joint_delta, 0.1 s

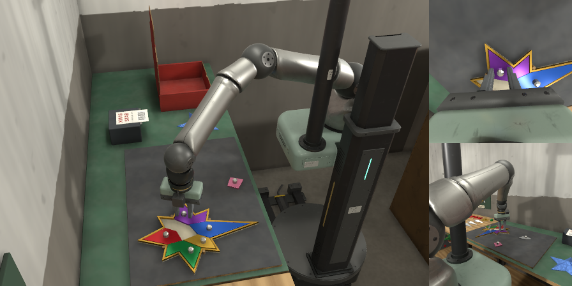R joints -99 64 34 63 -37 66 156, -236 600 32, 6 -2 -100, -37 -93 0, 29. Torso joints 463. Base. Camera -1057 666 960, 76 -15 -63, -18 -98 1

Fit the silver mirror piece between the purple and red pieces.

R500495501501502504499500
